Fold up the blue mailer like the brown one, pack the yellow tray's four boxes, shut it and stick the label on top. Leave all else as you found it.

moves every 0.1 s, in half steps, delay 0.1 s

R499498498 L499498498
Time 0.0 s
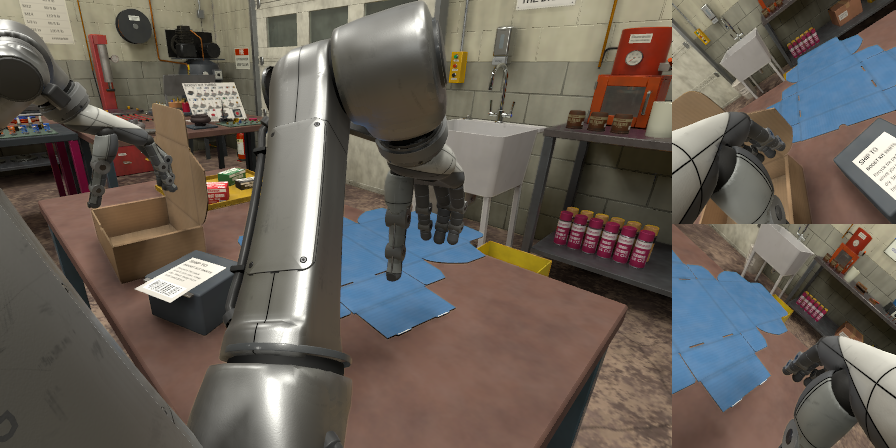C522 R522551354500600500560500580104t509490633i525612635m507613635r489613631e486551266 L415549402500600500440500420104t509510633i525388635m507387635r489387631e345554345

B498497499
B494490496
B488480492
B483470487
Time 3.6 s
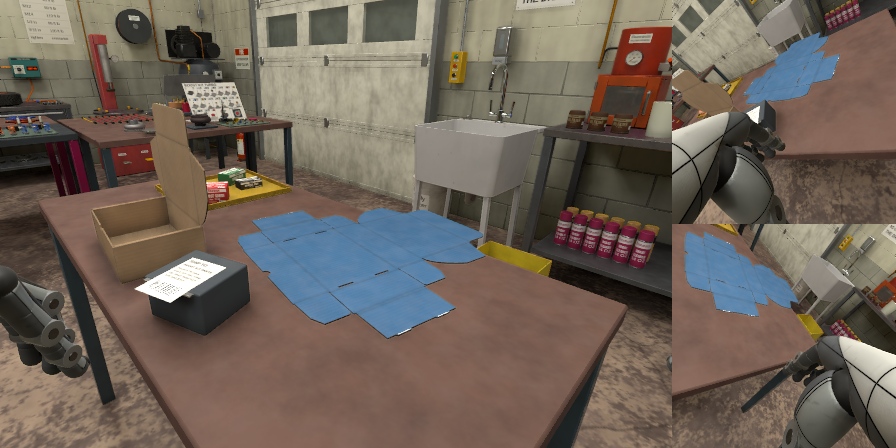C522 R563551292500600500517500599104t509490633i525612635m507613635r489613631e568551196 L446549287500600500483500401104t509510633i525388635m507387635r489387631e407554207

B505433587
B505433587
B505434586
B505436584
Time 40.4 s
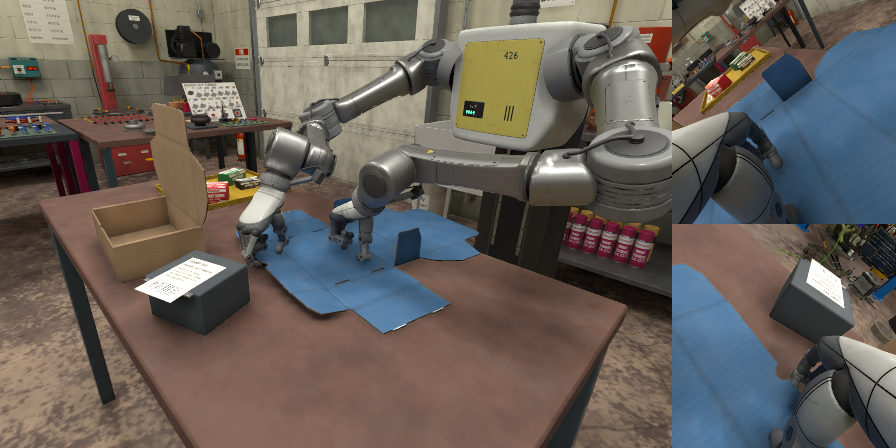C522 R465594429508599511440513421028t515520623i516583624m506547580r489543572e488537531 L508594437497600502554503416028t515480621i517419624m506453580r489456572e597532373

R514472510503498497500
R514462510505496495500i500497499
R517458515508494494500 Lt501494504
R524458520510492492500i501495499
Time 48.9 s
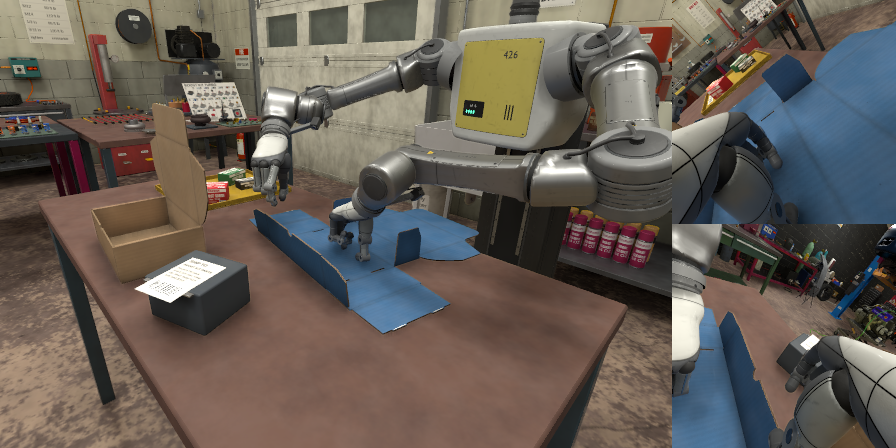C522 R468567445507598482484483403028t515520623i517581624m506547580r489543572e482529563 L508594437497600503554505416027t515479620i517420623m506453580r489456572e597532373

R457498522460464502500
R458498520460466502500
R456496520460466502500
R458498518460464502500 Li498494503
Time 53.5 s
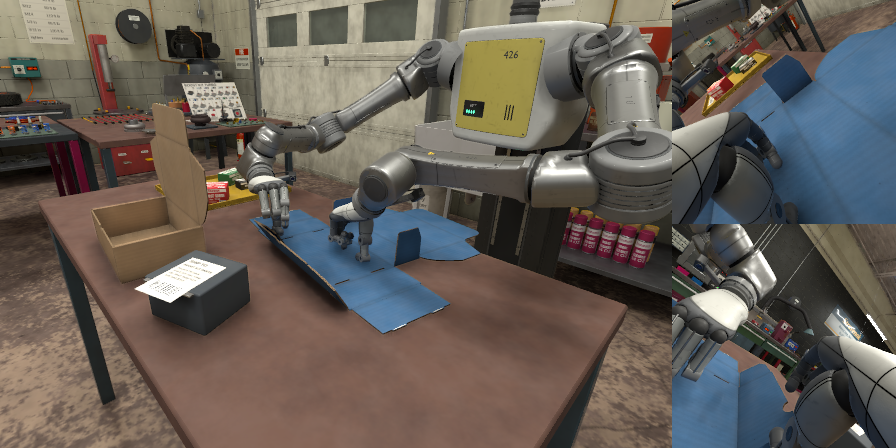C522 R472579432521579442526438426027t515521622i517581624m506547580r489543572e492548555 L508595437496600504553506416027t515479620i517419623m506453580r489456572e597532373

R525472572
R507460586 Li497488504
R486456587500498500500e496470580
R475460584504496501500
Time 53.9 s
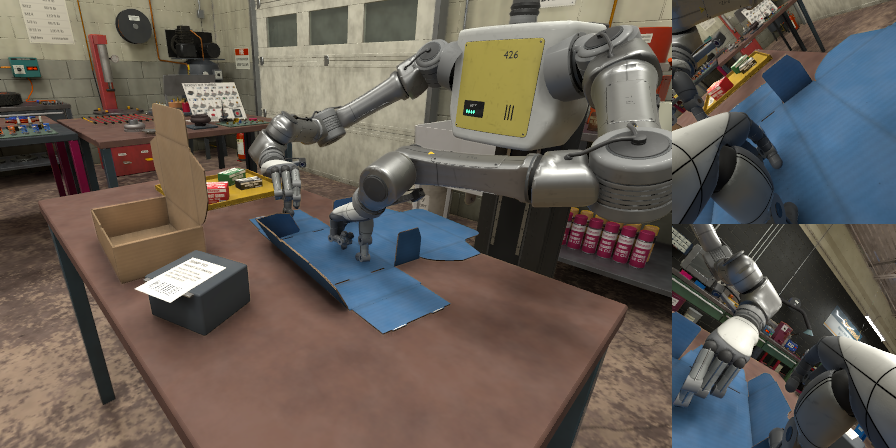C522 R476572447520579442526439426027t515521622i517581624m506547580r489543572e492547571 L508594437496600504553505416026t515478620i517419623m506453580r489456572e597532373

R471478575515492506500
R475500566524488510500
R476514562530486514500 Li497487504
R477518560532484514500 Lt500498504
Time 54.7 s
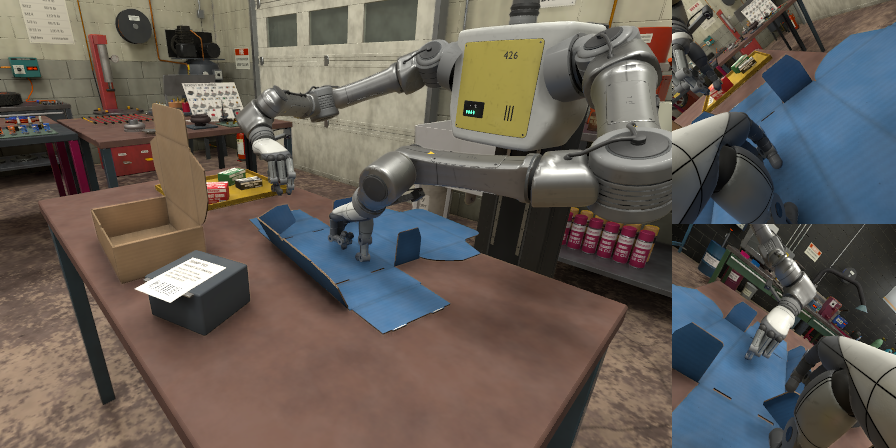C522 R467573477512596474547471416028t515521622i517581624m506547580r489543572e488530585 L508594437497600504553505416026t515478620i517419623m506453580r489456572e597533373

R472542561522490510500
R470554561513494505500
R470556554
R474548539 Lt500499504
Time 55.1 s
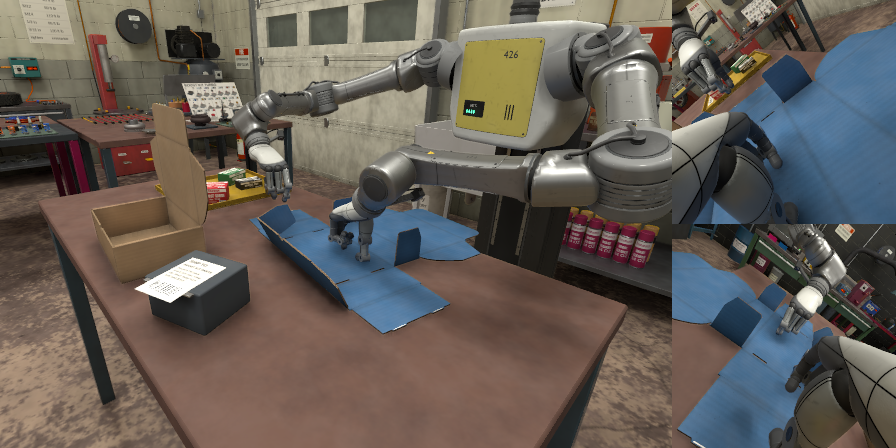C522 R462582490508599488553486417028t515521622i517581624m506547580r489543572e487526587 L508594437497600504553505416026t515478620i517419623m506453580r489456572e597532373

R484530521
R492512506 Lt500499503
Li497486503
hold
hold
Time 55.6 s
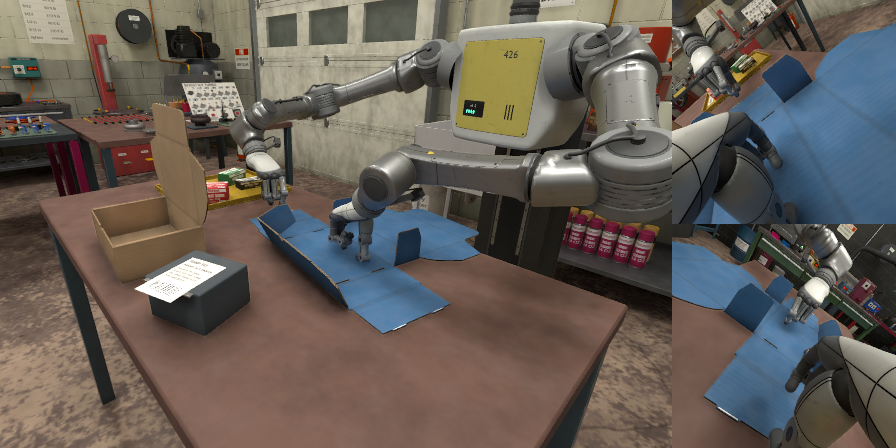C522 R459587494508599488553486417028t515521622i517581624m506547580r489543572e488528588 L508595437497600504553505416027t515479620i517419623m506453580r489456572e597532373

R498508500 Li497486504
R499514498
R501522496502500500500
R501526496 L501542502
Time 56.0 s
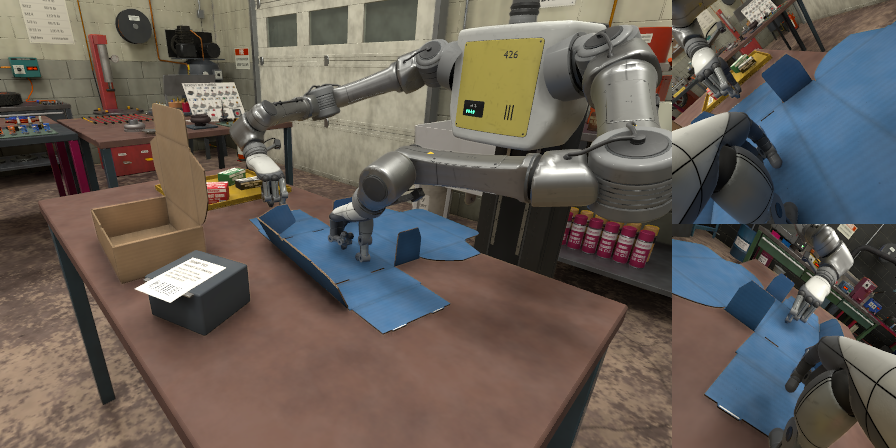C522 R459589494507599488553486417028t515521622i517581624m506547580r489543572e488529588 L508595437497600504553505416027t515478620i517419623m506453580r489456572e597532373

R501524496502500500500 Lt500500504
R499520498502500500500
R499520498
R501520496
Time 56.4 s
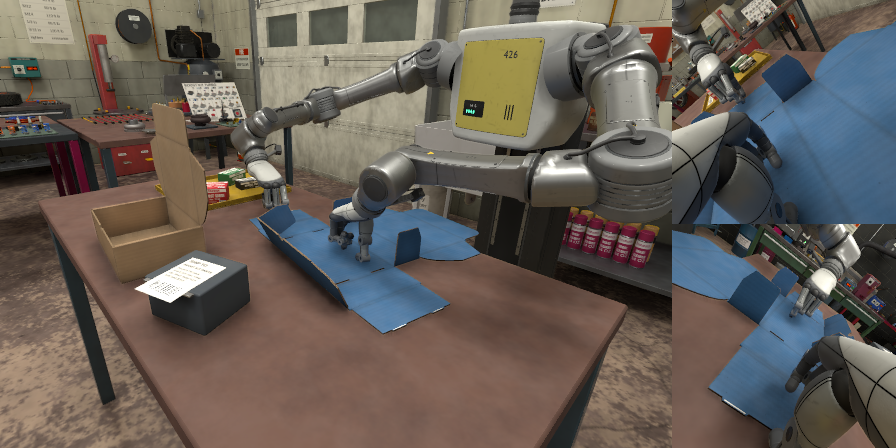C522 R460593493507599490553488416028t515521622i517581624m506547580r489543572e489531587 L508595437497600504553505416027t515478620i517419623m506453580r489456572e597532373

R504514493
R507510487
R509510482499500498500
R508508484495500497500
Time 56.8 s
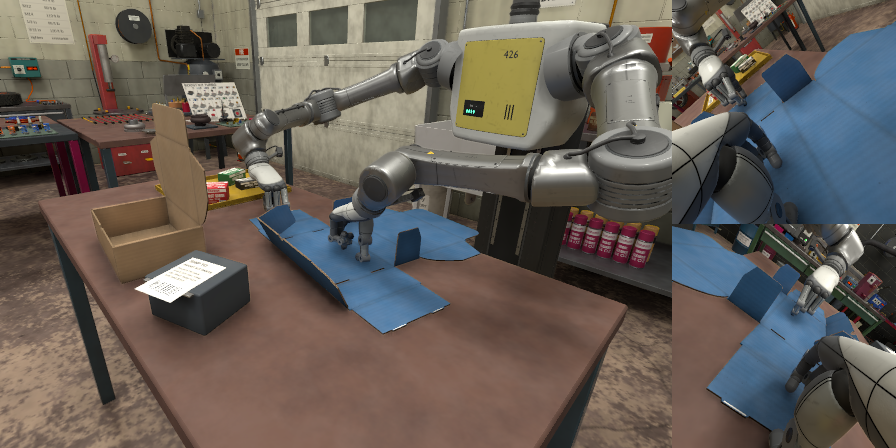C522 R460594492506599490553488416029t515519621i517581624m506547580r489543572e489532586 L508595437497600504553505416027t515478620i517419623m506453580r489456572e597532373

R505498489482498489500 Li497487504
R501488494472498481500t501506502e509518506
R499478496467500477500t501508501e511520507
R500470494465500477500t502511501e512524503 Lt500500504
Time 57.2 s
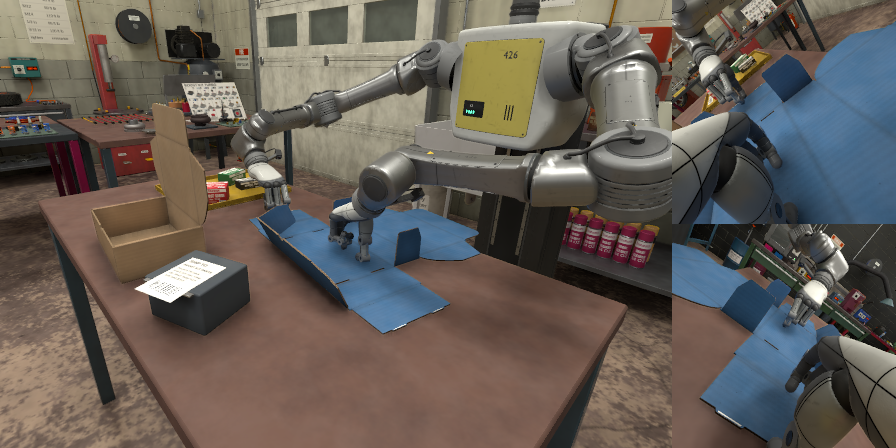C522 R462592491514596478552474419036t513513623i517581624m506547580r489543572e490534586 L508595437497600504554505416027t515479620i517419623m506453580r489456572e597533373

R502462490464498479500t502513499
R505460487466498479500t503516499
R509460480475498483500t504519498
R515462475484498490500t504522497
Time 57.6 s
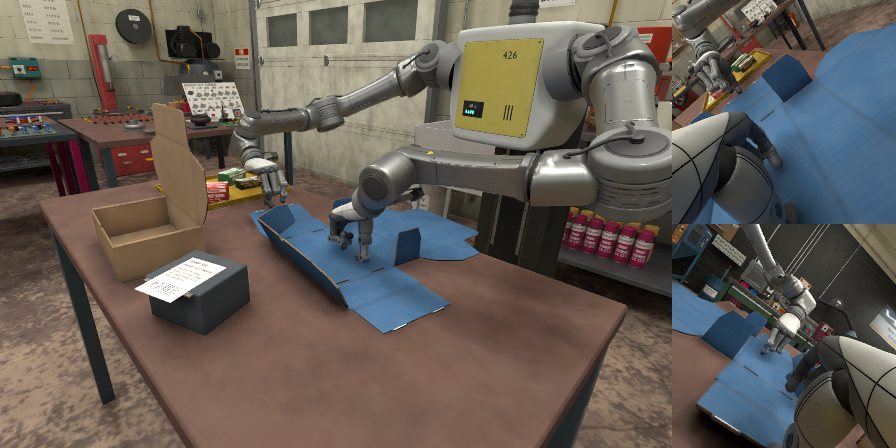C522 R462584490527586457546449427039t513509624i517581624m506547580r489543572e492538588 L508595437497600504554505416027t515479620i517420623m506453580r489456572e597533373

R518470468493498496500t504523497
R518484471502498500500t504523497
R500506500513498505500t503517498
R482526532522500512500e491474510
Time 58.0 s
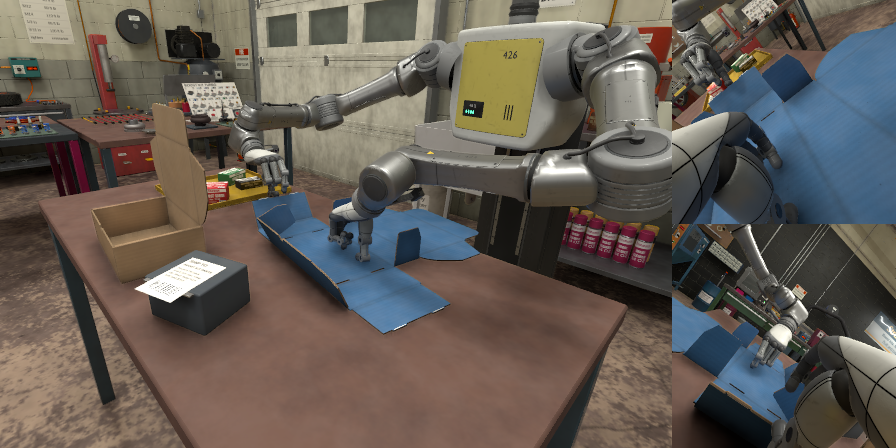C522 R464577486527586457547449428017t517531619i517581624m506547580r489543572e492536588 L508595437497600504554505416027t515479620i517419623m506453580r489456572e597533373

R476558539523500514500t500499501e495484505
R481580526521500514500t498489503e500502494
R499566498509500506500t498487503
R512528476495500497500t498489502
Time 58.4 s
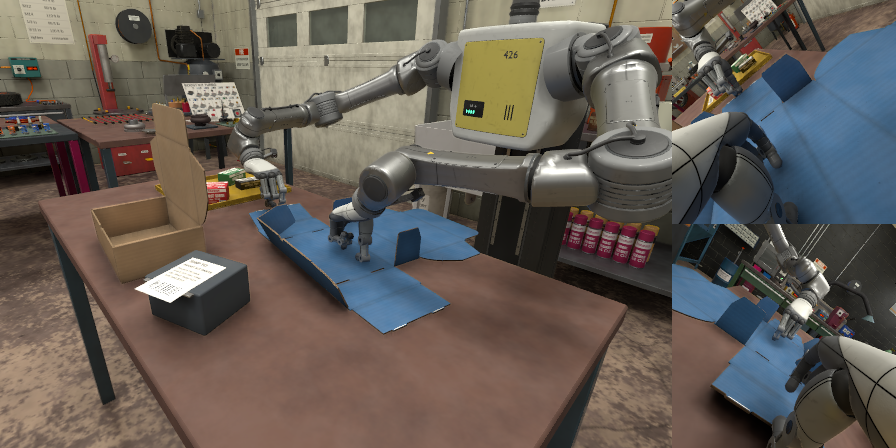C522 R460590493519594471551465421019t516529621i517581624m506547580r489543572e491534588 L508595437497600504554505416027t515478620i517419623m506453580r489456572e597532373

R518500471482500489500t499492501
R515488473473500483500t499495500
R512482476468500480500
R512480478468500480500
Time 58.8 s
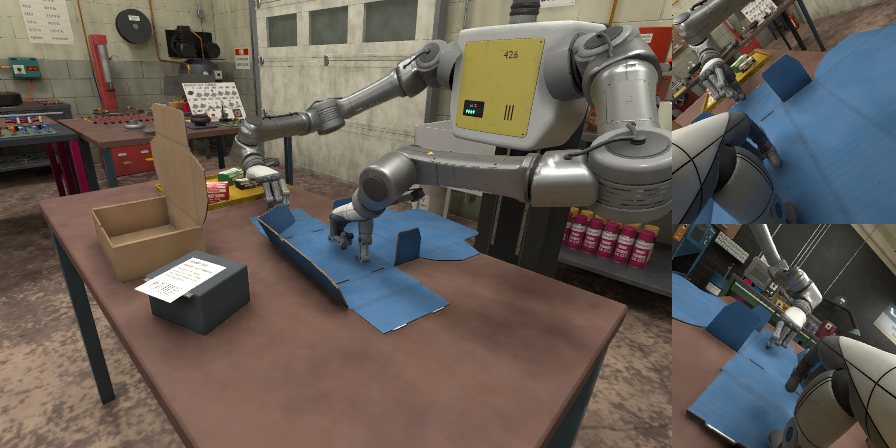C522 R463589487527587458547450427029t514519622i517581624m506547580r489543572e493540585 L508595437497600504554505416027t515478620i517419623m506453580r489456572e597532373

R507486487481500487500 Lt499501505
R501496494493500494500t500501500
R499500498499500498500
Rt500501500 Li497488505
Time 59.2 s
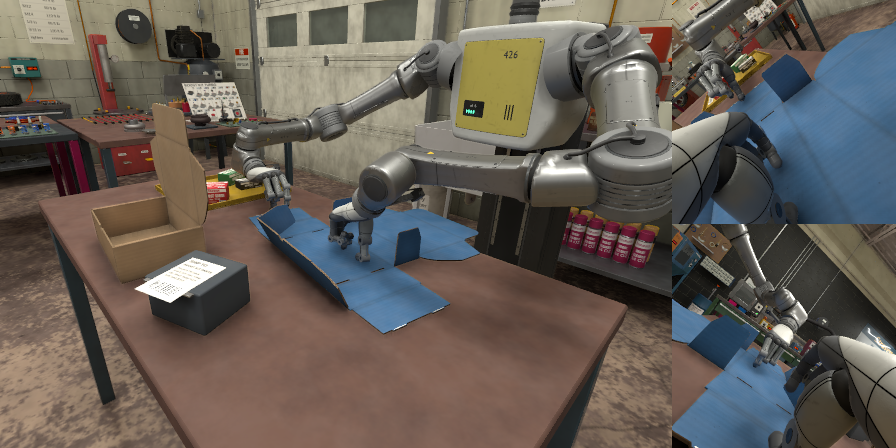C522 R465586484533579448543439434030t514518622i517581624m506547580r489543572e495545583 L508595437497600504554505416026t515478620i517419623m506453580r489456572e597532373

Rt500501500
R500502498t500501500
R507498489495500497500 Lt499502504
R511490480493500494500t500501500
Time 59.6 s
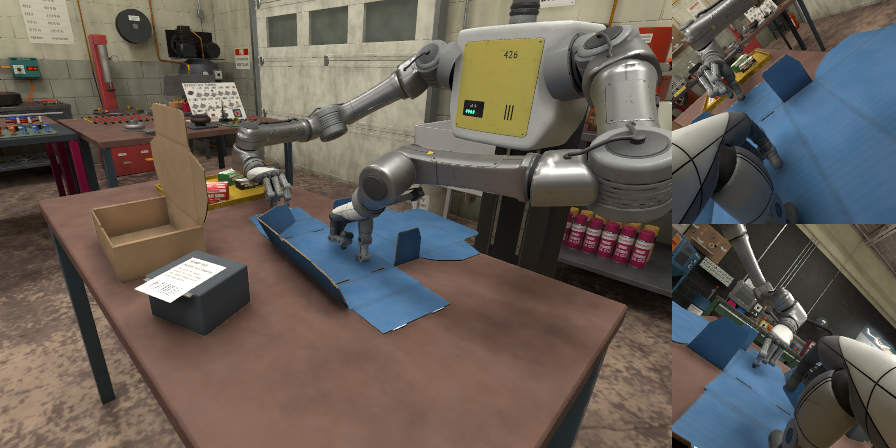C522 R466586484533579448542438434029t515519622i517581624m506547580r489543572e495545583 L508594437497600504554505416027t515479620i517419623m506453580r489456572e597532373

R509480480499500498500 Li497487504
R506472485507500504500e487474509
R507466487512500509500 Li497486504
R508460484516500510500
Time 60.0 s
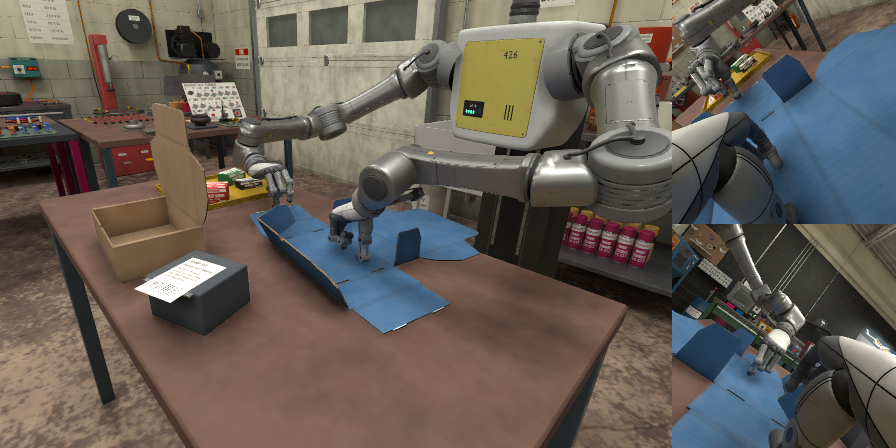C522 R468581480533579449543439433028t515520622i517581624m506547580r489543572e494544583 L508594437497600504554505416027t515479620i517420623m506453580r489456572e597532373

R512454476518500511500
R518452469520500511500
R524452461519500513500
R529456452517500513500 Li497485504
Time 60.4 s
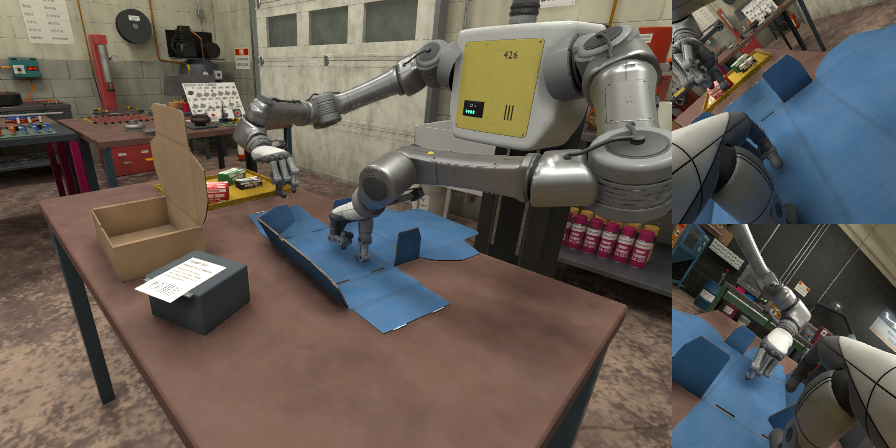C522 R471572475526588460547452426028t515520622i517581624m506547580r489543572e490535585 L508594437497600504554505416027t515479620i517420623m506453580r489456572e597532373

R533462444516500510500e474458471
R536468441513500507500e476464463
R537478437507500506500
R538486439503500503500
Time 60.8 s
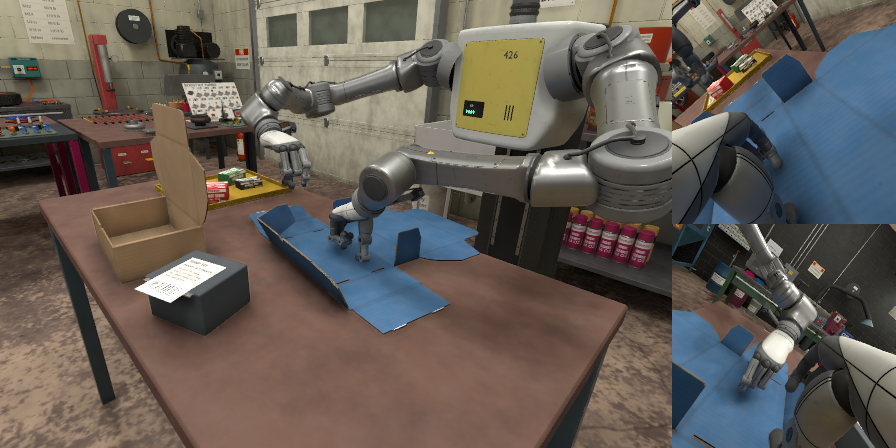C522 R478564464520593470550464421028t515520622i517581624m506547580r489543572e484526579 L508594437497600504554505416027t515479620i517419623m506453580r489456572e597532373

R532490448498500500500 Li497485503
R522490460
R512480476502500500500 Li497485503
R505466487511500507500
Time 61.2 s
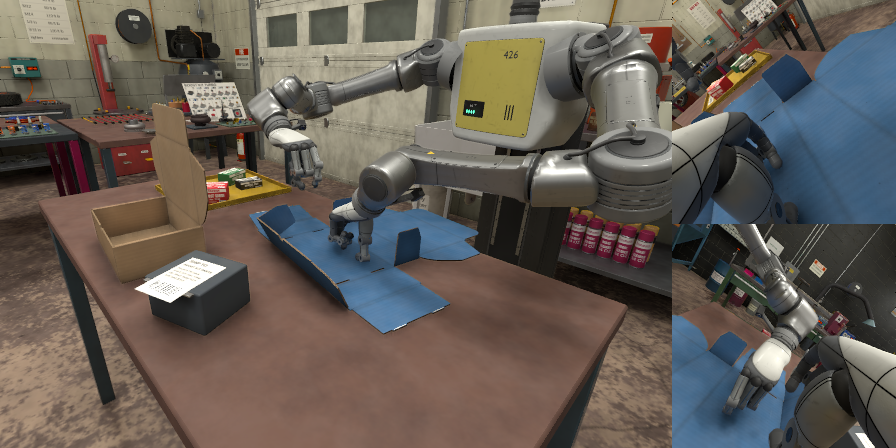C522 R485562454519594470551465421028t515520622i517581624m506547580r489543572e483526571 L508595437497600504554505416027t515478620i517419623m506453580r489456572e597532373

R503456488517500513500 Li497485504
R505458487521496516500 L501536502
R513492483521488516500e485460453 L503516503
R520532478517480513500e492486442 L507490498t499503504i497485504
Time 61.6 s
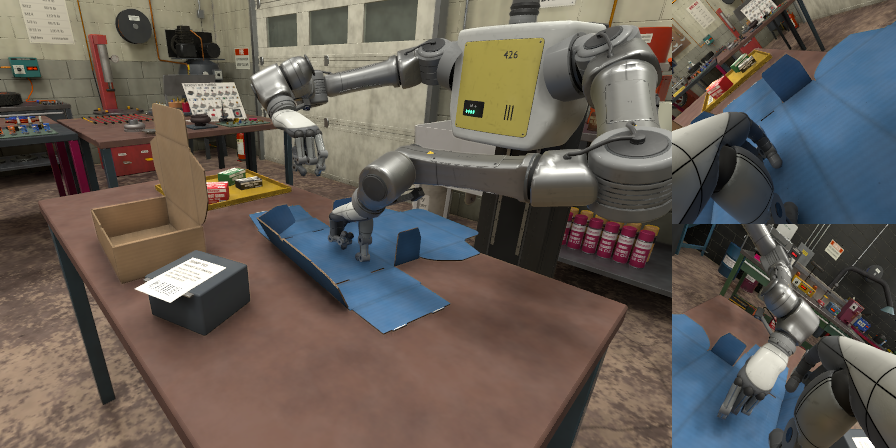C522 R486554452511598483555480419028t515520622i517581624m506547580r489543572e479517566 L508594437497600504554505416026t515478621i516418623m506453580r489456572e597532373

R522550479514474512500 L515458483t499504503
R525550482514474512500 L525428467t499504501i499498500
R529552485512478511500 L536414455t500500499i502511498e536438464
R524562487510482509500 L545420454t500499498i502514497e544440466
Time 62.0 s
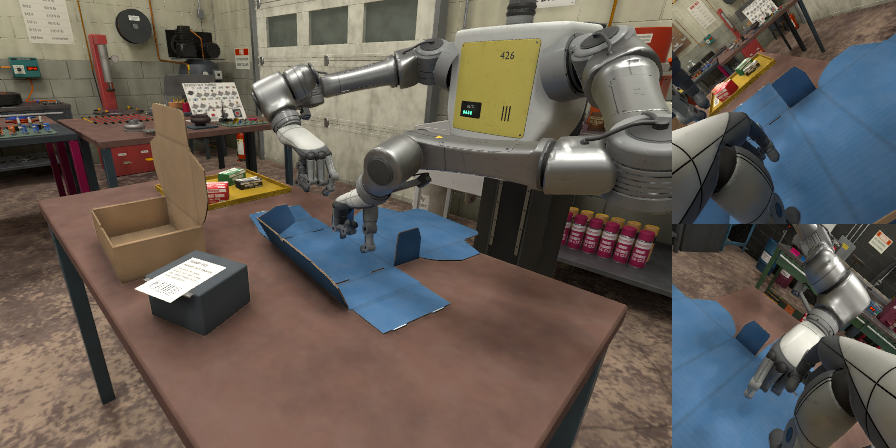C522 R489564448505600495569493428028t515520622i517581624m506547580r489543572e478516554 L511584432497600503554504416036t514481624i514405627m506453580r489456572e601527369

R512576493507490506500 L556434465501500502500i502511497e560452468
R502584499 L573452481504500507500i501505498
R501576502 L590474504508500510500
R501556502 L595488518509500513500
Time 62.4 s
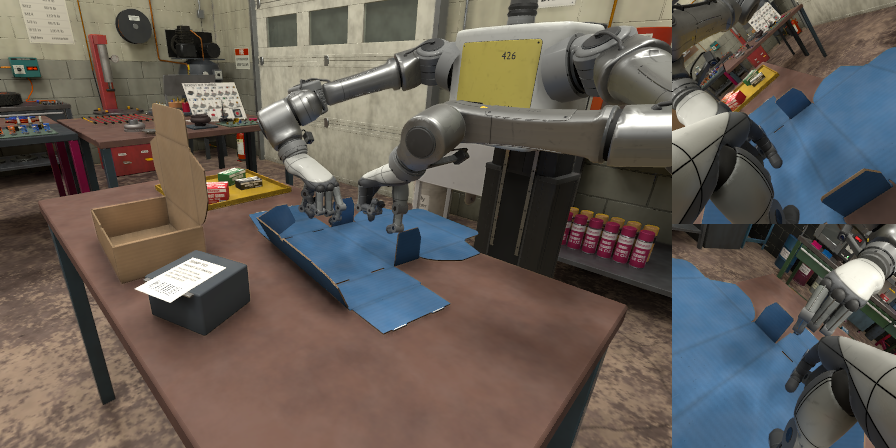C522 R491580446502600500574498433028t515520622i517581624m506547580r489543572e480522548 L524572425493600505554508416029t515480622i517418624m506453580r489456572e614517362

R503530503 L585496522509500513500
R501510502 L565500519506500510500
L534502511503500505500
hold
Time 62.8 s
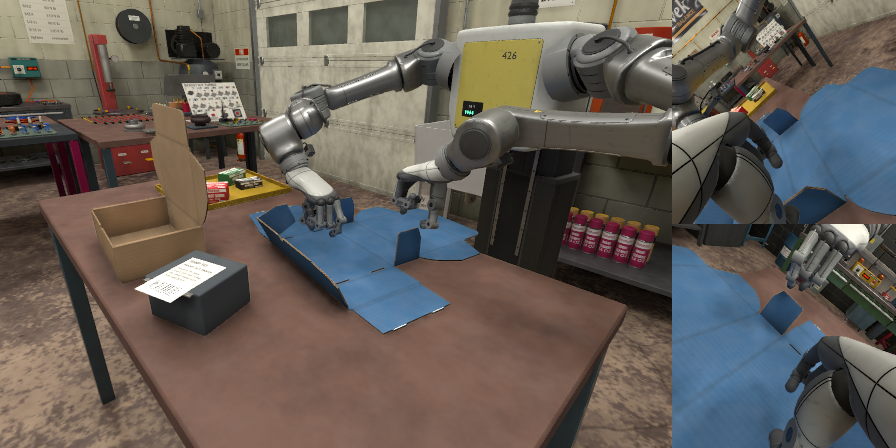C522 R492586446502600499574498433028t515520622i517581624m506547580r489543572e481527547 L539571429485598510553517417029t515480622i517419623m506453580r489456572e633516360

hold
hold
hold
hold
R503498503 L503498505
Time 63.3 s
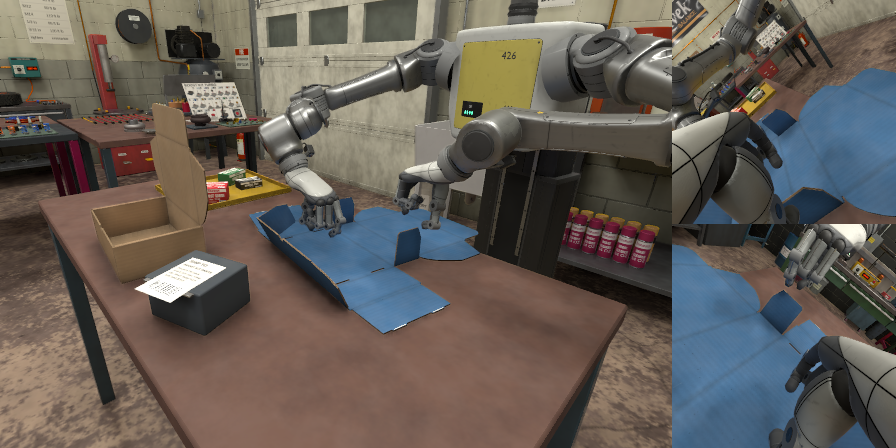C522 R491586446502600499574498433028t515520622i517581624m506547580r489543572e481527547 L539571429485598510553517417029t515480622i517419623m506453580r489456572e634516360

R505496503
hold
hold
hold
R501474502
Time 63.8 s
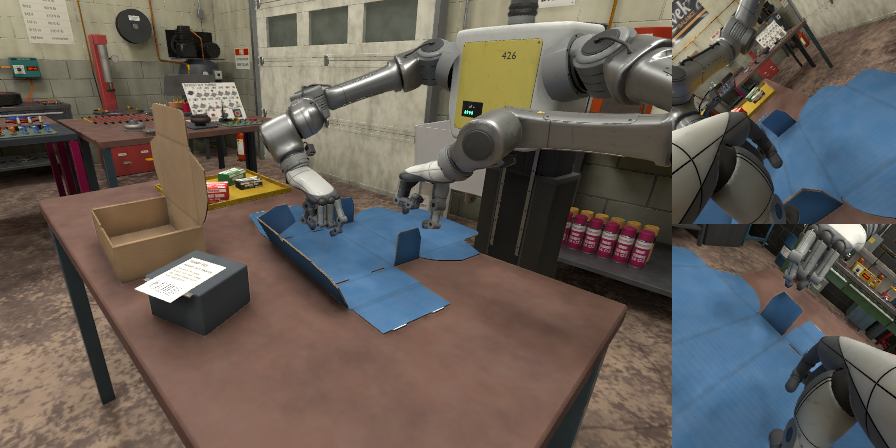C522 R492585447502600499574498433028t515520622i517581624m506547580r489543572e481527548 L540571430485598510553517417029t515480622i517419623m506453580r489456572e634516360

R501444504
R499418504e487454503
R498408510e486448507 L499498504
R480418530498504500500e487454526 L478498505499500498500
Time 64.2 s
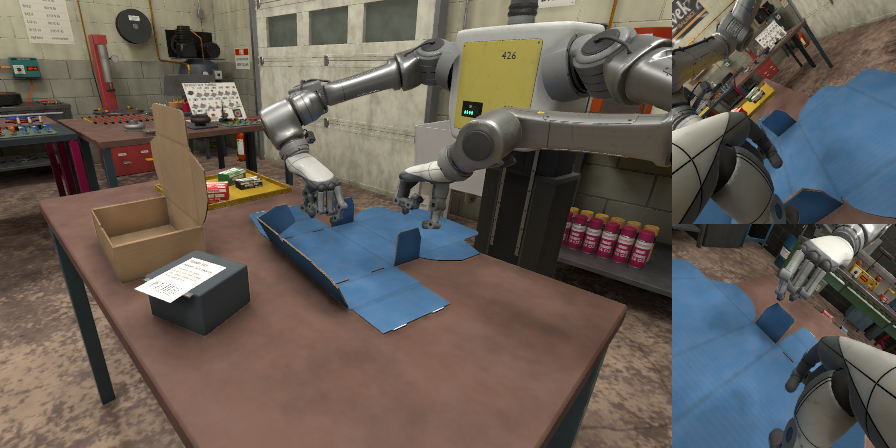C522 R492576447502600499574498433028t515520622i517581624m506547580r489543572e480521549 L540571430485598510553517417029t515480622i517419623m506453580r489456572e634516360

R464442555499508498500 L452496509498500493500
R448474574497512497500 L427494512494500490500
R442500584495514495500 L410492514493500488500
R441512588495514495500 L405492515493500488500
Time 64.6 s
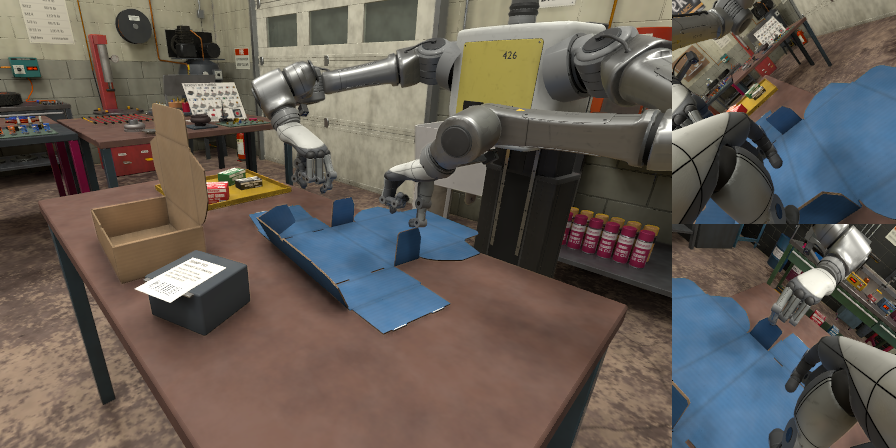C522 R485563456502600497570497429028t515520622i517581624m506547580r489543572e478514559 L531571431489599509554513417029t515480622i517419623m506453580r489456572e623518361

R441514586497514497500 L410498514492500490500
R443514587499514498500e514492574 L432528516494500492500
R444514585497516497500 L456560518
R445520581497516497500 L477582517
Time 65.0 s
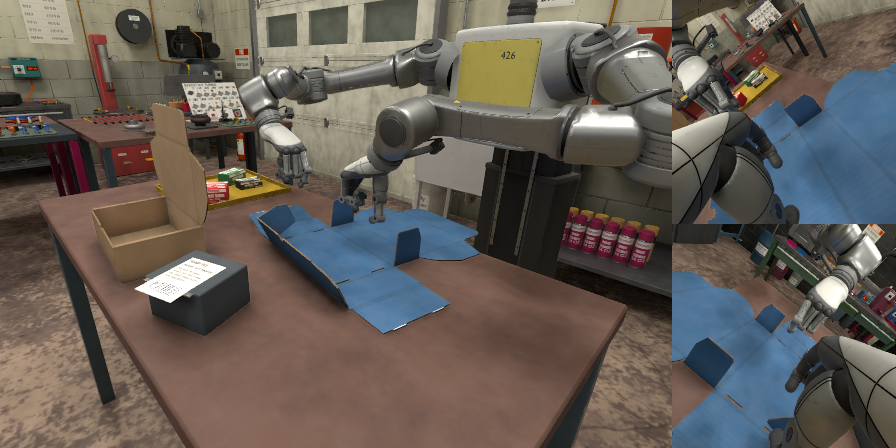C522 R472566474504600494562492422028t515520622i517581624m506547580r489543572e481514577 L513572433498600504554505416029t515480622i517419623m506453580r489456572e602519366

R447532578497514497500 L488588514e484548523
R459554564499508498500 L495578511
R469574548499504498500 L498564510
R482584531 L500542506
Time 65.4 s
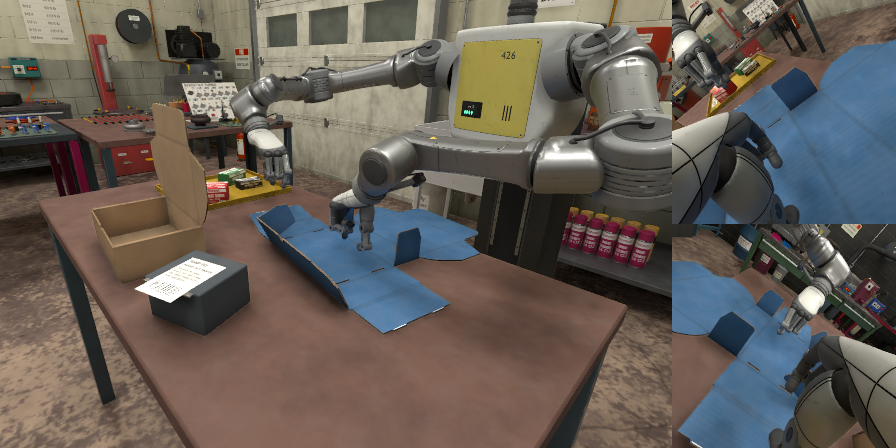C522 R461573490506599490554489417028t515520622i517581624m506547580r489543572e485515589 L508589437498600504554504416029t515480622i517419623m506453580r489456572e598528371

R489578518500500500500 L502526500
R499556506e503526488 L504522499
R503534497 L504528501t500499502
R504520493 L504534499
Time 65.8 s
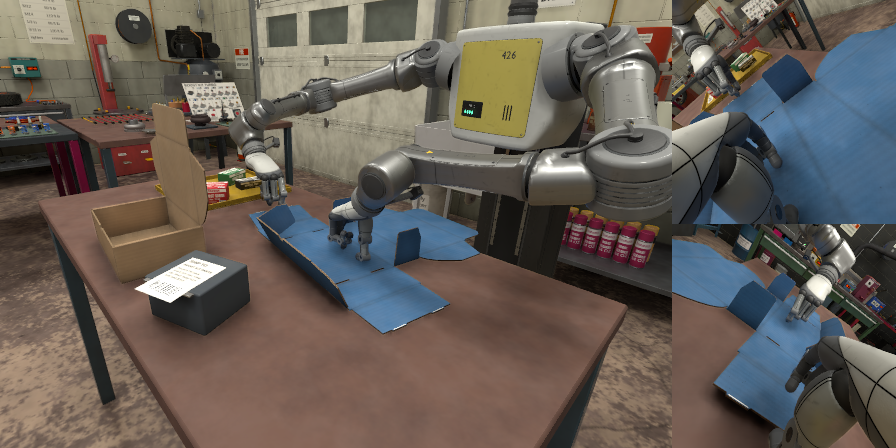C522 R459589495507599490554488417028t515520622i517581624m506547580r489543572e487523589 L508594437497600503554504416029t515481620i517419623m506453580r489456572e597531373

R504520493500500500500 L504540499
R502522492 Lt500498504i500500502
R502520490 L504540499
R505512487 Lt500497505
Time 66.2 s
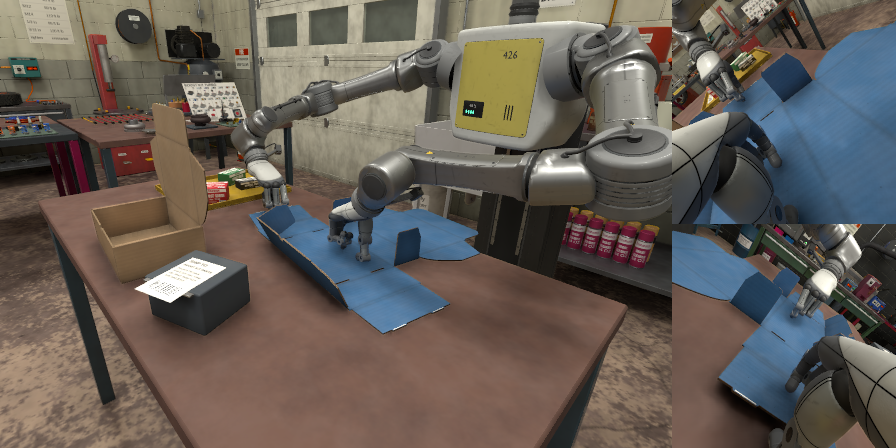C522 R460593494507599489554487417028t515520622i517581624m506547580r489543572e487526587 L508595438497600503554504416029t515481619i517419622m506453580r489456572e597532373

R508508485 Li500500503
R508506484498500500500i499501500 Lt500497506
R508504484495500497500 Li499500503
R507494487485500488500t500503501 Lt500496506
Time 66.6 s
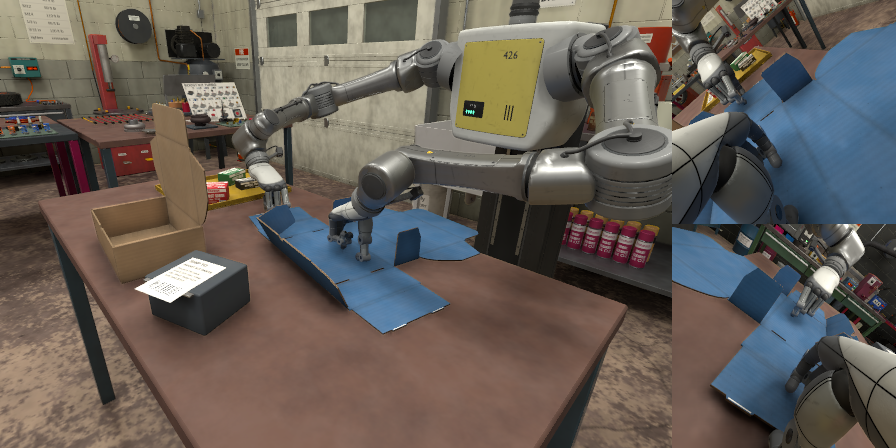C522 R461594492506599490554488417030t514518621i517581623m506547580r489543572e487527586 L508595438497600503554504416029t515481620i517419622m506453580r489456572e596532373

R504484493474500481500t501505501 Lt500496506i499500503
R501474494466500479500t501508501 Lt500495506i499499503
R499466498466500479500t500502500
R499462498467500477500e510520502 Lt500495506
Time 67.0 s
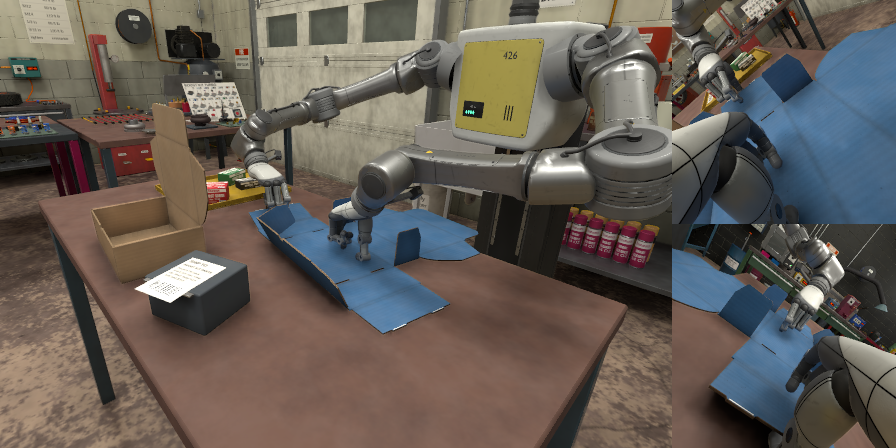C522 R462591490516595474551469420028t515520622i516582623m506547580r489543572e489531587 L508594438497600503554504416029t515481620i517419623m506453580r489456572e596532373

R501460494469500478500
R505460489477500484500t500499500 Lt500495505
R509462482488500491500
R513464474495500497500
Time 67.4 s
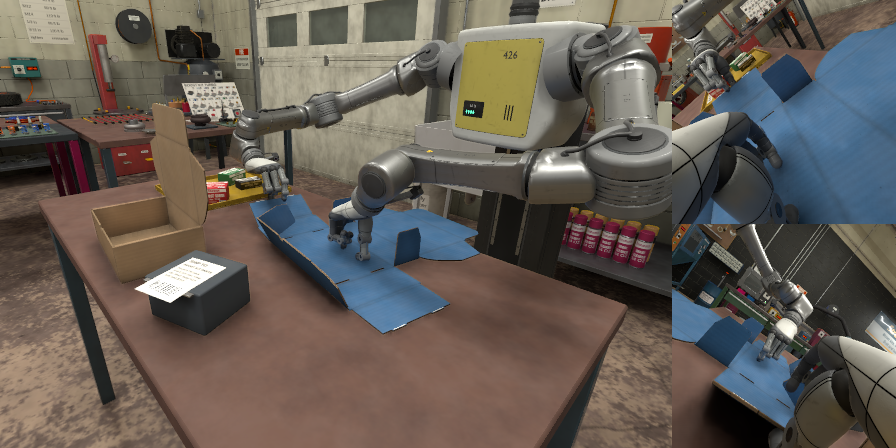C522 R463582488529584455546446429028t515520622i516582623m506547580r489543572e491535588 L508594437497600503554503416028t515480621i516419624m506453580r489456572e596532373

R518468469t500501499 Lt500494505
R518476468504500501500
R519482466505500503500
R515486475505498503500
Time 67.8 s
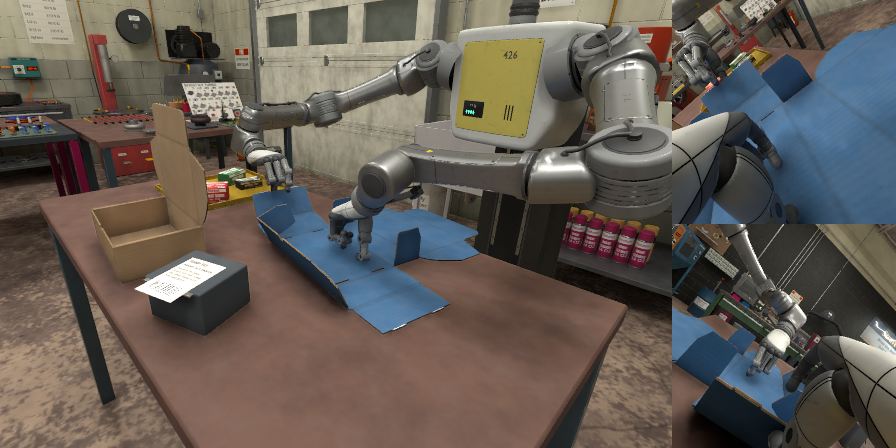C522 R467575483529584454545445430030t514519622i516582623m506547580r489543572e490533587 L508594437497600502554503416028t515480621i516419624m506453580r489456572e596531373

R504490491505500503500t500502500e492480500
R484490521509500504500t500503500
R467492547515500508500 Lt501493504
R457526563518500511500
